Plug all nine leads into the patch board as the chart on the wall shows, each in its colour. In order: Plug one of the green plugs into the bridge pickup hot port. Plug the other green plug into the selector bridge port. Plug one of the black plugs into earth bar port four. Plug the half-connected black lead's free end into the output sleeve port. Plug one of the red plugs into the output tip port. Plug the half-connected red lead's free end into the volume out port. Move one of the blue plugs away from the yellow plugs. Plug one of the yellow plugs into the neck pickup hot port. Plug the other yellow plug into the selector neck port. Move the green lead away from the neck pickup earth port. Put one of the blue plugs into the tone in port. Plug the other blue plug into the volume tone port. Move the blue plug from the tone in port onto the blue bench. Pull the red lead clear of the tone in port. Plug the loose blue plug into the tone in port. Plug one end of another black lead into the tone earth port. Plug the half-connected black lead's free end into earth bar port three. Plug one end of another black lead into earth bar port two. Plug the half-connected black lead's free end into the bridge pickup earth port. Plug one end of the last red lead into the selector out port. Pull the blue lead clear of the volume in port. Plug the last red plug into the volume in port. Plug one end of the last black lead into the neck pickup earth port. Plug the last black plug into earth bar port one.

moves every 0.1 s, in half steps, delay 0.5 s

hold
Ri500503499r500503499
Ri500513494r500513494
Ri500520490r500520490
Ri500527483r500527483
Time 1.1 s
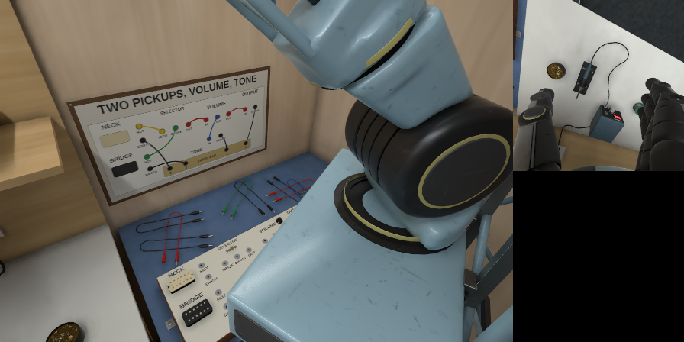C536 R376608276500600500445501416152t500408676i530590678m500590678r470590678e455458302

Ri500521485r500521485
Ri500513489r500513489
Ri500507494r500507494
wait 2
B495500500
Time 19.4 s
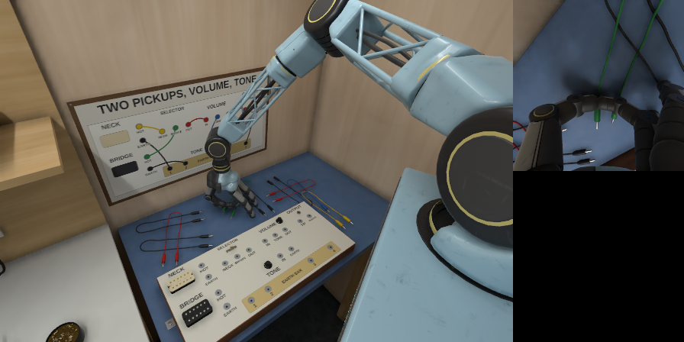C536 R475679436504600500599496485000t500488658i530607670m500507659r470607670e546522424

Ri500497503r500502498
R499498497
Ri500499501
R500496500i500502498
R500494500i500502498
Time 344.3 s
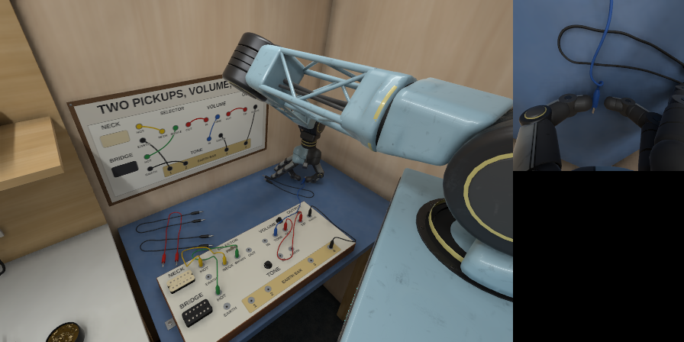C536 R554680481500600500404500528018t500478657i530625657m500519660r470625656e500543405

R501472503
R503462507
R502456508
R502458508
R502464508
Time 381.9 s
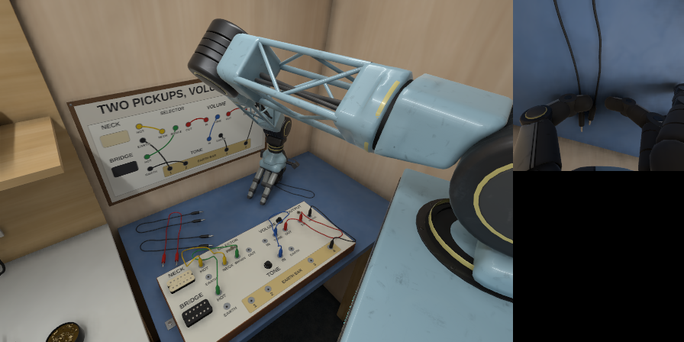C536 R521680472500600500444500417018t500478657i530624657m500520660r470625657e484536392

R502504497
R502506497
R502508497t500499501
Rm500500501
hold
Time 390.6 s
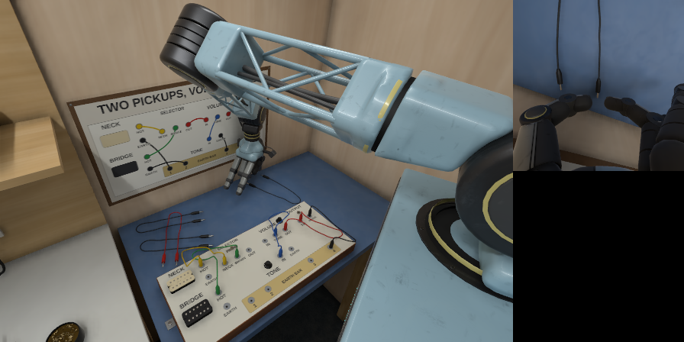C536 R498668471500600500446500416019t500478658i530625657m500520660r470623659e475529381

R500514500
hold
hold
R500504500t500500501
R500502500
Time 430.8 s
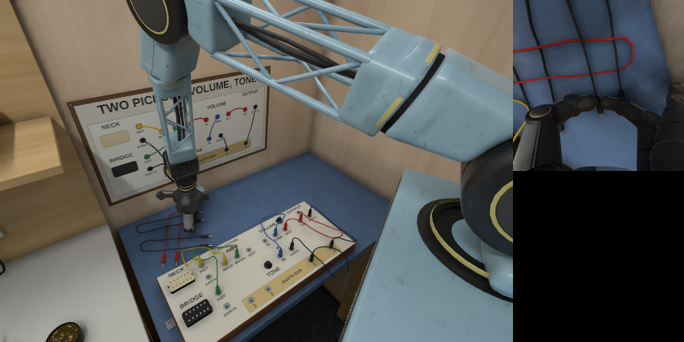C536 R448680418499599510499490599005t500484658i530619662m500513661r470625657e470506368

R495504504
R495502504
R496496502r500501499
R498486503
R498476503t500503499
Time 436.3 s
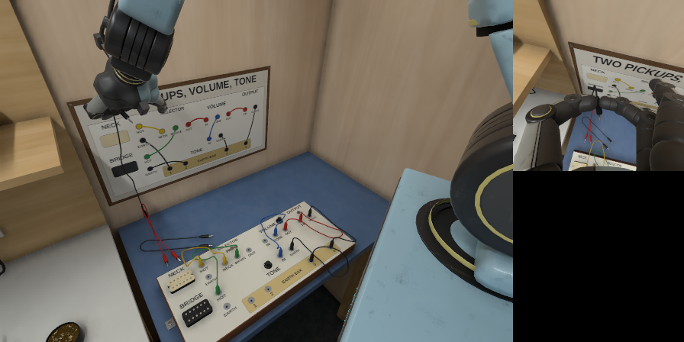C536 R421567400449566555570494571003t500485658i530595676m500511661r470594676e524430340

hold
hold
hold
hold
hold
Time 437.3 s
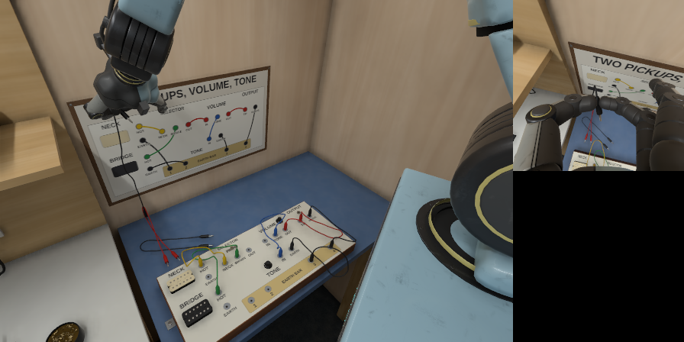C536 R421567400449566555570494571003t500485658i530595676m500511661r470594676e524430340

hold
hold
hold
hold
hold
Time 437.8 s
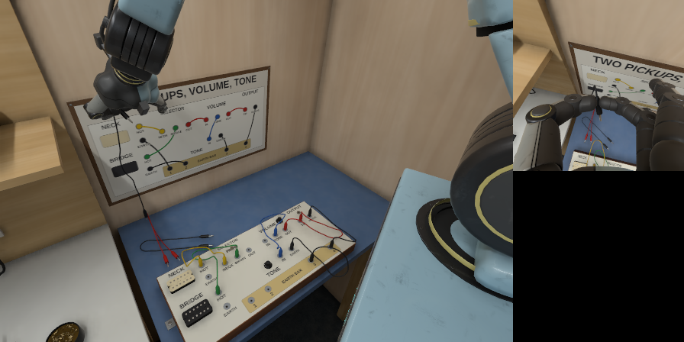C536 R421567400449566555570494571003t500485658i530595676m500511661r470594676e524430340

hold
hold
hold
hold
hold
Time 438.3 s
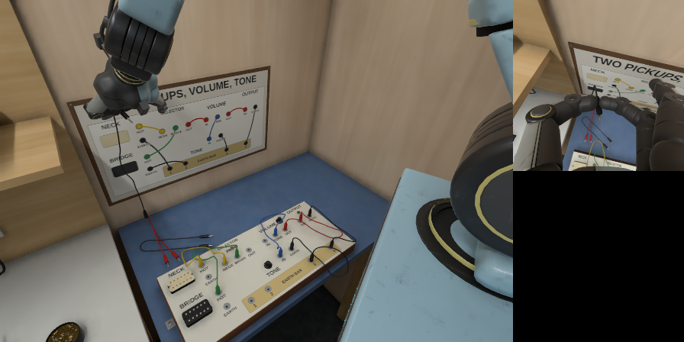C536 R421567400449566555570494571003t500485658i530595676m500511661r470594676e524430340

hold
R517502506507510507500
R538502512514518516500
R545504514517522518500t500509495m500484490
R545502514520522517500t500511494m500481488
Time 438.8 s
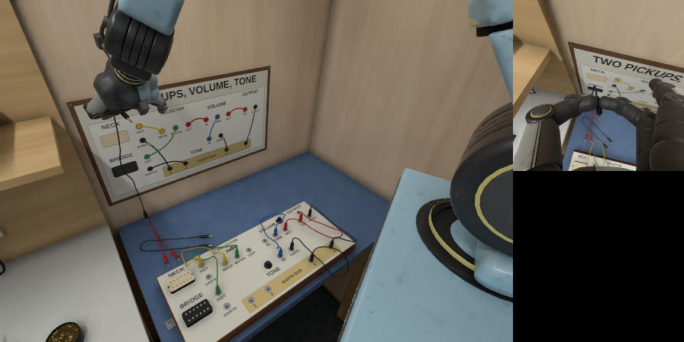C536 R421567400449566555570494571003t500485658i530595676m500511661r470594676e524430340

R544504513521524515500t500512492m500478485
R545504514523524516500t500514491m500476483
R562504522524524515500t500516490m500474481
R579502528523524512500t500517488m500471478
R588502533514524508500
R586500532507524504500
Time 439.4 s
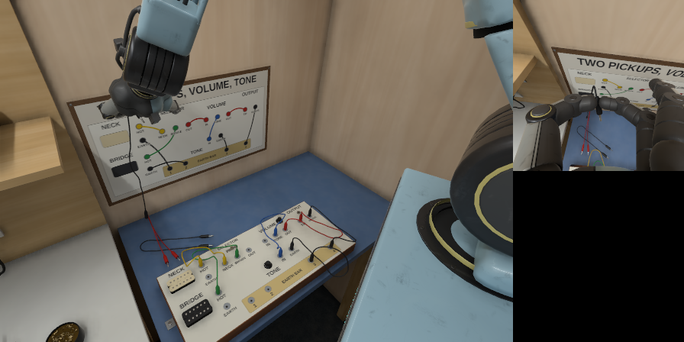C536 R430567404451551571581495559003t500485658i530595676m500511661r470594676e521432343

R572500528502526501500
R556500520500526500500e500502504
R544500516500526500500
R542504516500526500500
R542518516500526500500
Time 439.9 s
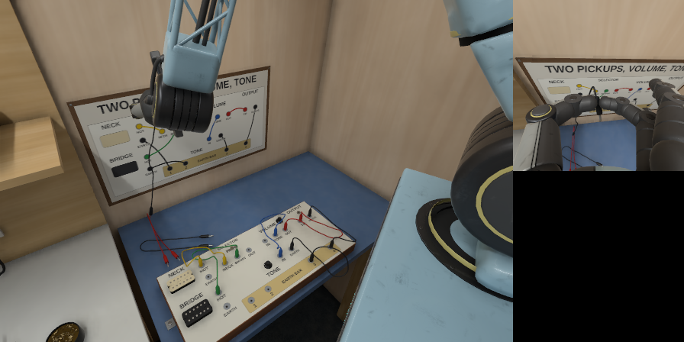C536 R448567410463535586591497541002t500485658i530595676m500511661r470594676e517435346

R538536514500526500500
R524556508500524500500
R509572501500524500500
R507584488500524500500e423574537
R513588475500526500500t500516490i500499501m500473481e424580535
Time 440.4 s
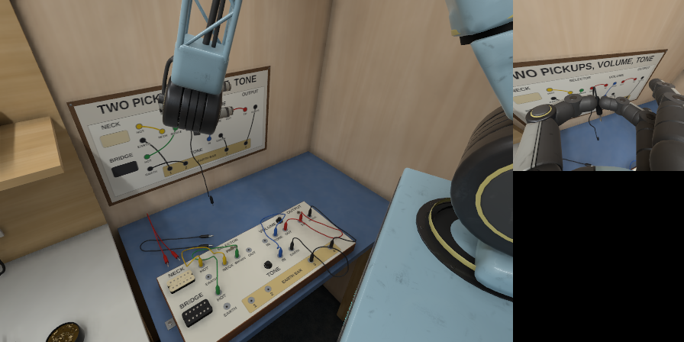C536 R461567415480534592597497522002t500485658i530595676m500511661r470594676e517436346

R526584462502526501500t500513492i500497501m500478484r500498501e429576527
R533576450502524501500t500512492i500498501m500478485
R543568439500524500500t500514491m500476483r500499500
R548564431500524500500t500516490i500501500m500473481r500501500
R553562427500524500500t500517489m500471478e450560502
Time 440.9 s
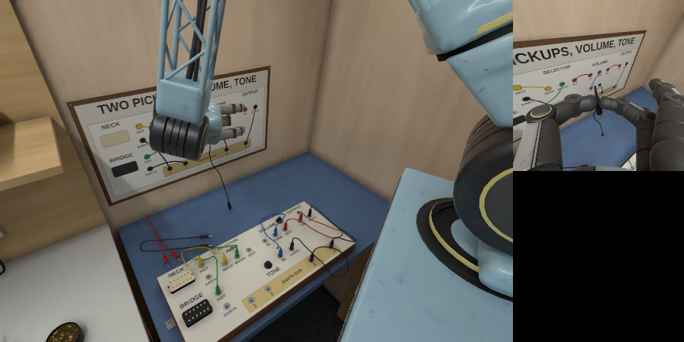C536 R468583416500535594600497501002t500485658i530595676m500511661r470594676e502448353

R553562427500524500500i500501499e453562504
R554560428499526502500e455564500
R554560428500526500500e455566500
R553562427500524500500
R552564428498524499500
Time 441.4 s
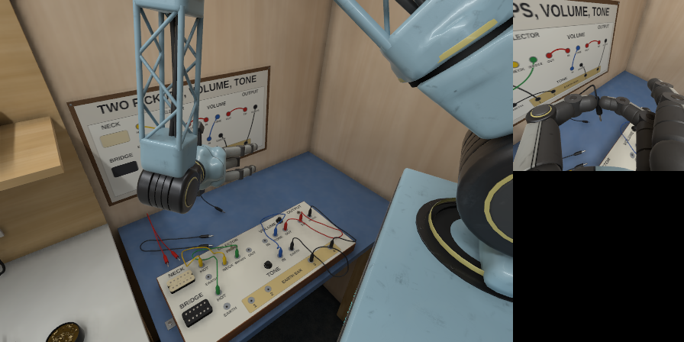C536 R477602403520534592598498479002t500485658i530593677m500511661r470593677e486466356

R551564430497526501500
R549566432499526502500e467576503
R547572435500524500500e469584509
R544578440500522500500
R538582446499518502500
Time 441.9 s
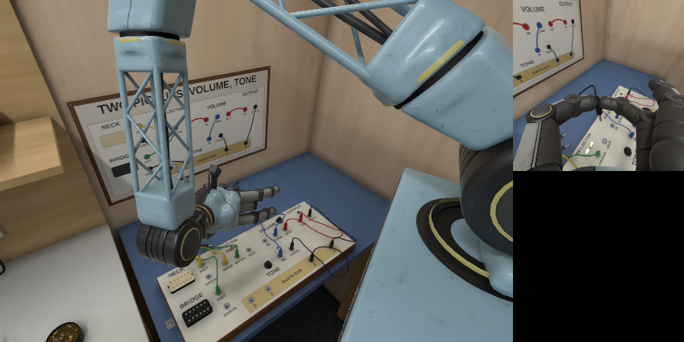C536 R493620382540534585590500457002t500485658i530594676m500511661r470594677e471487356

R535584451497512501500
R530580460497506501500e478590493
R523572470e483580494
R515558479e488564493
R510542487
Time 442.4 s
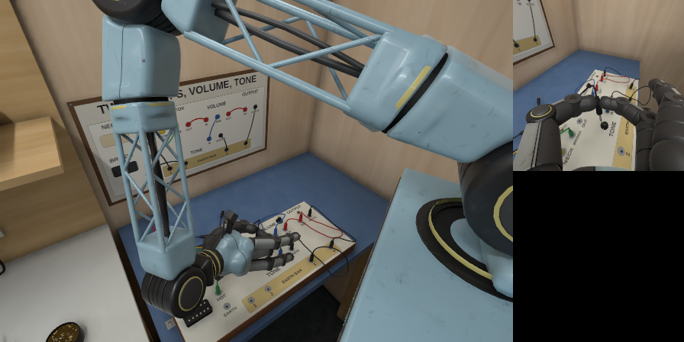C536 R506638365556533575580500440002t500485658i530594676m500511661r470594677e462510355

R504524493t500516490m500473480
R501508498t500513492i500497502m500477484r500497501
Rt500509494i500494503m500482488r500496501
Rt500508495i500497502m500485490r500497501
Ri500501500r500501500
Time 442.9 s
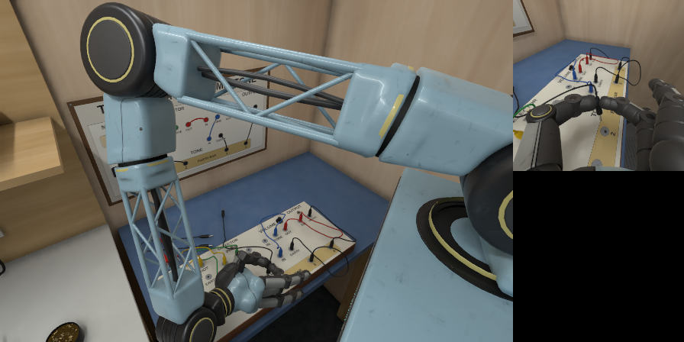C536 R512656356559534573578500437002t500485658i530594676m500511661r470594677e457529352

R501502498i500503499r500502499
R501512491
R500520486
R501520491i500502499r500502499
R503516499
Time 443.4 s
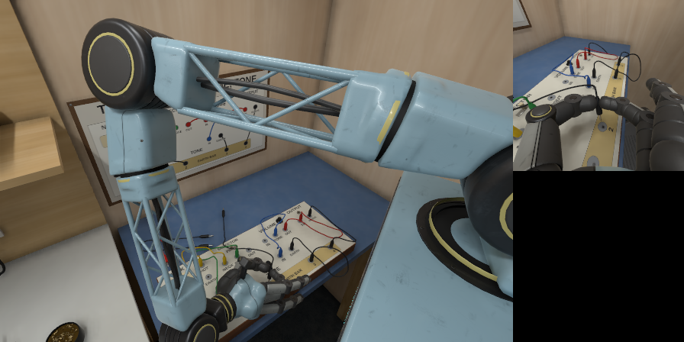C536 R512658356559535573578500437003t500485658i530590678m500511661r470591678e457529352

R503510502
R500506500
hold
Rt500509495m500483489
Rt500511493m500480486
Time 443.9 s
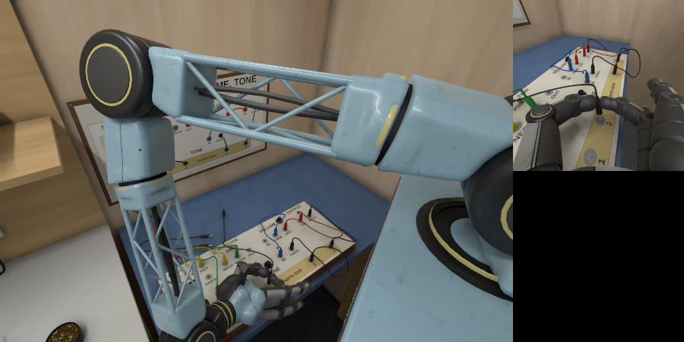C536 R513662354559534573578500437003t500485658i530593677m500511661r470593677e456534350

Rt500513492m500478484
R499500497t500516490m500474481
R497498493t500517489m500472478
R496496488m500471478
R493496481495502504500
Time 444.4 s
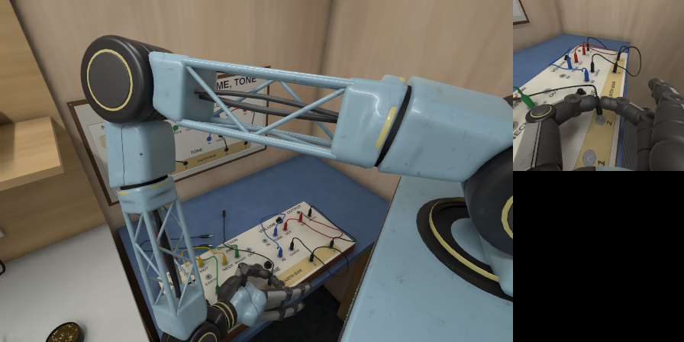C536 R513663354559535573578500437003t500485658i530594677m500511661r470594676e456534350

R492496479488500509500
R491498480482500514500e515464526
R493504484479500518500
R496506491481500516500
R499506494484500511500t500520487m500470478
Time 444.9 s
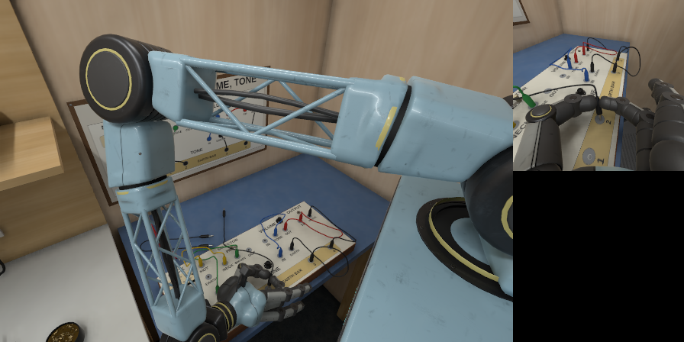C536 R513662353559535573578500437002t500485658i530594677m500511661r470594676e456533350

R498504496491500506500
R499500497
hold
hold
R502504497t500521486m500469476
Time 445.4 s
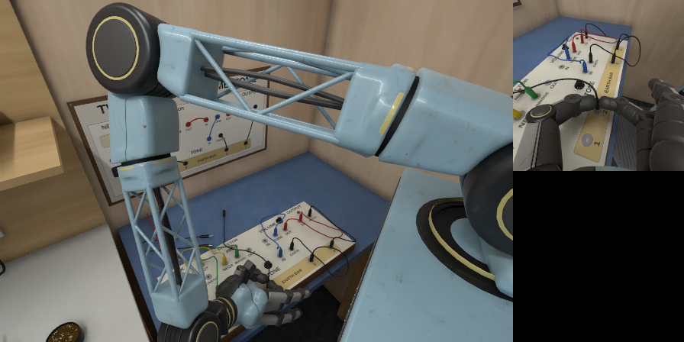C536 R511662350554552567578500437002t500485659i530594677m500510661r470594676e460524356

R506508499
R505512496
R504518498
R502522497
R502524497
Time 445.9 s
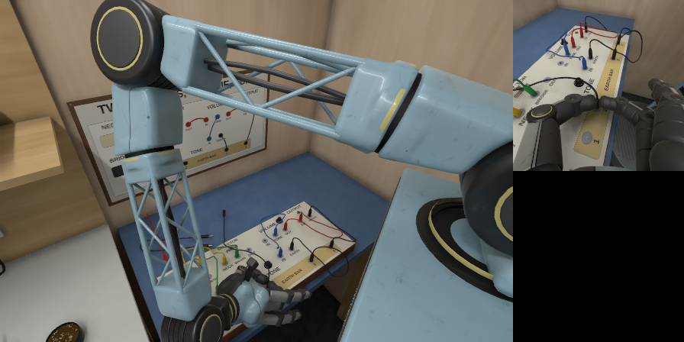C536 R511663349553554566578500437002t500485659i530594677m500510662r470594676e460523357

hold
hold
R504514498t500521486m500470477r500501500
R504512498t500515490i500508496m500478484r500509496
R504508498t500503496i500520488m500495494r500517491
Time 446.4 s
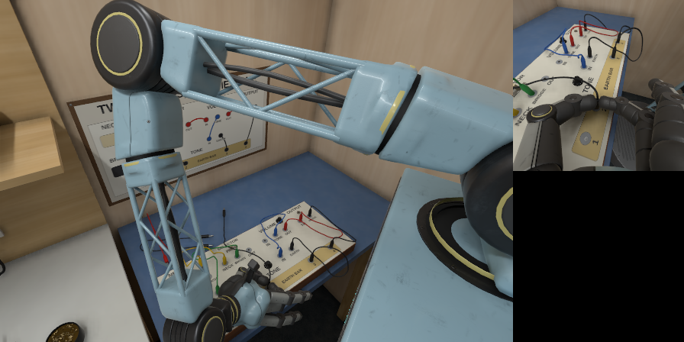C536 R512665349553554566578501437002t500485659i530594677m500510661r470594676e459525356

R502506497t500494498i500521487m500508498r500521487
R501504498t500493499i500516489m500511499r500519488e504504512
R501496498t500494500i500512491m500512501r500515489e504496509
R498484496498502499500i500509493m500505501
R490474489497504501500t500499500
R481456486496510502500i500503497m500499500
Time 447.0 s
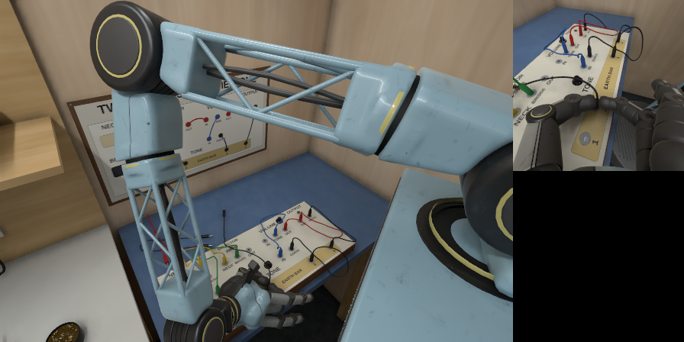C536 R512665349553554566578501437003t500484658i530607670m500510660r470606671e459525356

R475442491494518506500e530428531
R475438510492528509500e555414563
R478446528490534513500e572414580
R479464546489536514500e581426586
R479480553489536514500e581444581
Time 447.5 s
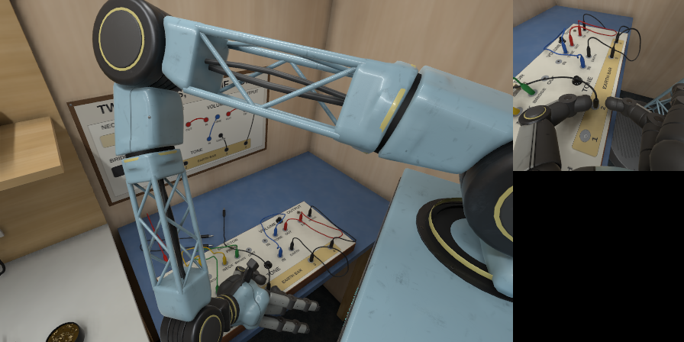C536 R511661347554555563576500435020t500477657i530623658m500521660r470624658e461520358

R477492556489536514500e582460580
R475496560490534515500e579464570
R477498559492534516500e577472565
R478498557494534517500e578476560
R477498559496536518500
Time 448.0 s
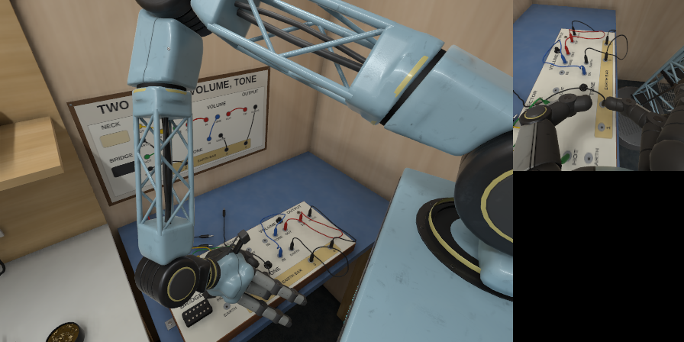C536 R505649352562566543557500418019t500478658i530624657m500520660r470624657e479500377

R477498559496536518500
R478500557497534520500
R480500556497534520500
R480498556499534521500
R478498557499534521500
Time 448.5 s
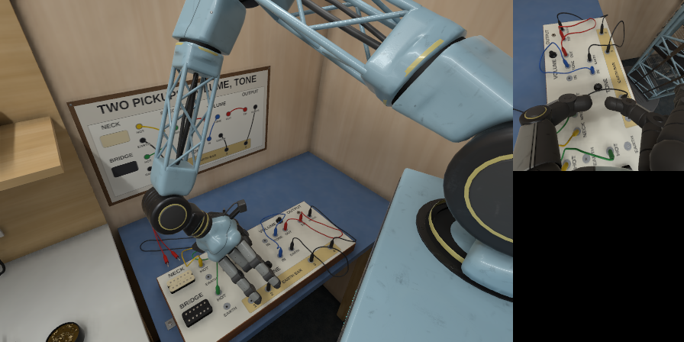C536 R498648366561577518528500404019t500478658i530624657m500520660r470624657e499493393

R480498556502534520500e567492532
R480500556503536518500
R480500556503536518500
R478500555504534519500
R479498553507534519500
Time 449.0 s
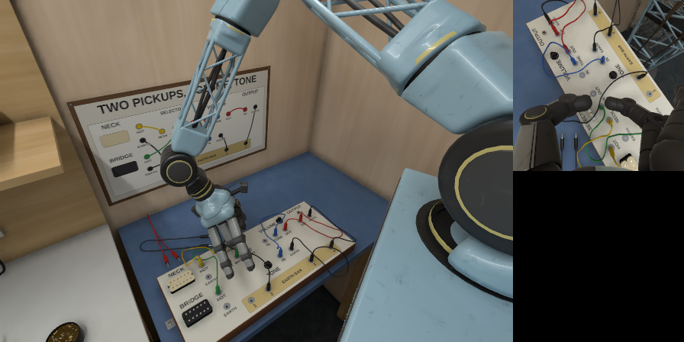C536 R493648379551586500500500400019t500478658i530624657m500520660r470624657e513489401

R481498554507534519500
R481498554508534517500
R481498554510534518500
R479500553511534516500e529492506
R479502553511534516500
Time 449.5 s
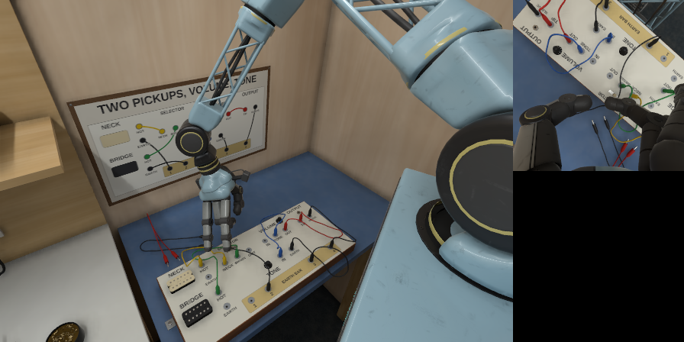C536 R486648395533594488466500406019t500478658i530624657m500520660r470624657e530487409

R480510551512534515500
R481518549512534515500
R481530542513534513500
R485536535514532511500
R490532524512526507500
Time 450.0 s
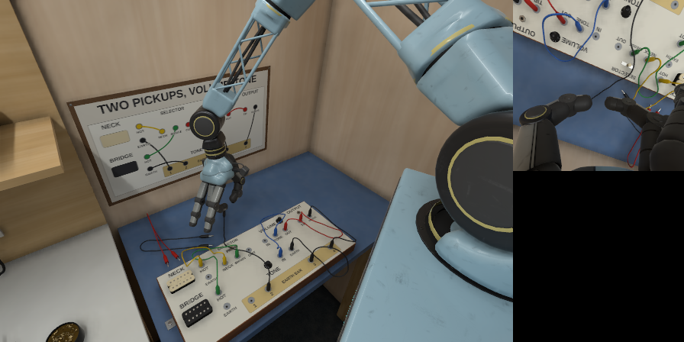C536 R480648409515598489438500422019t500478658i530624657m500520660r470624657e537486411

R493522515508518505500
R497510508505508503500
hold
R500500500
hold
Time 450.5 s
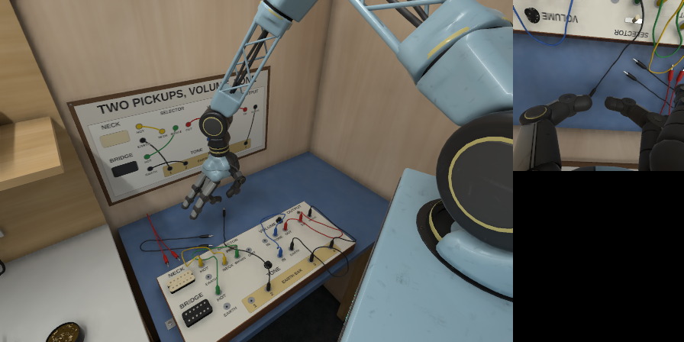C536 R475655420502600497417500444019t500478658i530624657m500520660r470624657e532487409

hold
hold
R499518506500510500500
R497540512500520500500
R496558514500524500500
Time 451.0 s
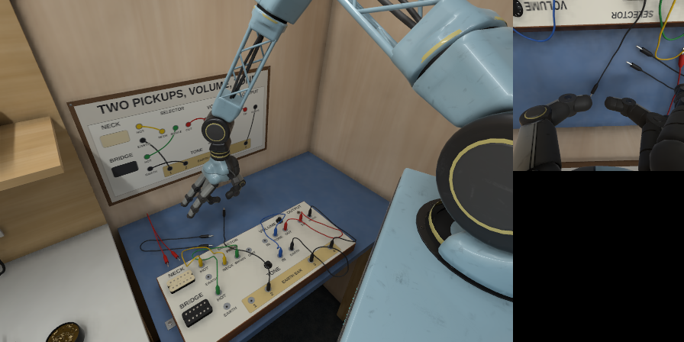C536 R474657422500600500414500449019t500478658i530624657m500520660r470624657e530487408

R495564511500524500500
R496570510500526500500e469556509
R497572508502524501500e469560509
R500556504502514501500e476542504
R501536503e483526501
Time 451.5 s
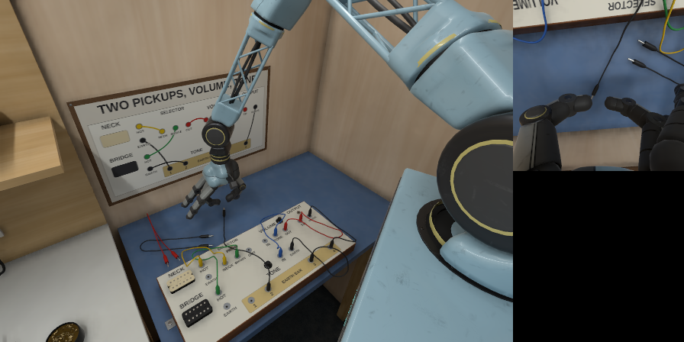C536 R474664424500600500409500458019t500478658i530624657m500520660r470624657e526492409

R501520498
R499514497
hold
hold
R501504503t500501501m500499501
